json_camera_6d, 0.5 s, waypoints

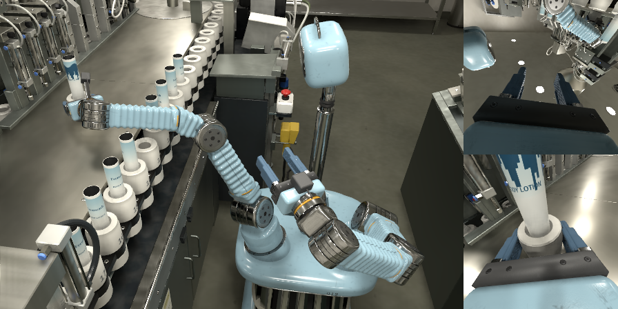R -467 -160 1210, -51 -25 82, 84 -33 42, 75. L 95 11 867, -44 -71 55, -89 28 -36, 58. Camera 1650, 0 -80 -61
{"right": {"position": [-0.467, -0.160, 1.210], "rotation": [-0.167, -0.910, -0.379, 0.844, -0.330, 0.422], "gripper": 0.075}, "left": {"position": [0.095, 0.011, 0.867], "rotation": [-0.104, 0.644, 0.758, -0.892, 0.277, -0.357], "gripper": 0.058}}

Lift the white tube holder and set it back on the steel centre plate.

{"right": {"position": [-0.465, -0.161, 1.201], "rotation": [-0.171, -0.911, -0.374, 0.840, -0.333, 0.428], "gripper": 0.094}, "left": {"position": [0.095, 0.011, 0.867], "rotation": [-0.103, 0.644, 0.758, -0.892, 0.277, -0.357], "gripper": 0.058}}
